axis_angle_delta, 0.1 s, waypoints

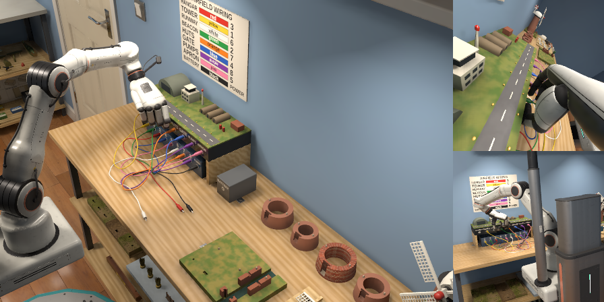R 643 189 119, 10 -9 -99, -9 -99 8, 11, tips 24 44 154, 25 90 156, 9 61 102, -14 58 87, -31 56 79. Base. Camera -134 -1266 1181, 48 65 -59, 80 -60 0

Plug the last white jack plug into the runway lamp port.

position: -0.7 0.0 0.7; rotation: -0.60 -0.72 -0.36 0.3; gripper: 1.1; thumb: 0.0 0.0 0.0; index: 0.0 -0.1 0.0; middle: 0.0 0.0 0.0; ring: 0.0 0.0 0.2; little: 0.1 -0.1 0.5
base: 0.0 0.0 0.0
